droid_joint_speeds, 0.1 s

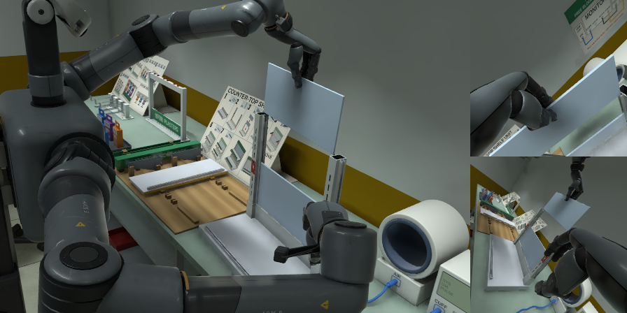R joints -49 83 38 94 -21 69 90, 417 -432 289, 28 41 -87, 48 73 50, 50, tips 17 13 124, 27 80 125, 6 80 125, -16 80 121. L joints 116 30 -70 77 78 -88 66, 607 -114 492, 6 0 -100, -99 11 -6, 0, tips 17 -39 124, 24 -54 125, 6 -53 125, -13 -52 121. Torso joints 665. Base. Camera -79 -957 764, 47 78 -41, 87 -50 5

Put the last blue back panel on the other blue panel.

[0.00, 0.00, 0.00, -0.01, 0.00, 0.00, 0.00, 0.48, 0.000, 0.000, 0.000, 0.000, 0.000, 0.000, 0.000, 0.000, 0.000, 0.000, 0.000, 0.000, -0.02, -0.01, -0.01, 0.04, -0.02, 0.01, 0.04, 1.00, 0.000, 0.000, 0.000, 0.000, 0.000, 0.000, 0.000, 0.000, 0.000, 0.000, 0.000, 0.000, 0.000, 0.000, 0.000, 0.00]
